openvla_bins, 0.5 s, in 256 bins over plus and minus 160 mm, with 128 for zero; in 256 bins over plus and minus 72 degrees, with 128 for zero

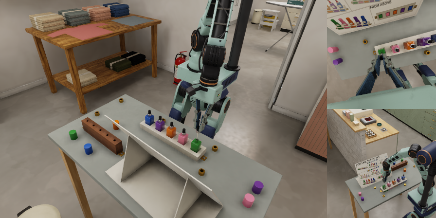R 144 64 846, -9 86 51, -77 -38 51, 11. Base. Camera 701, 2 -81 -58

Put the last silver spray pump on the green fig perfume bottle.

128 134 132 128 128 128 0 128 128 128
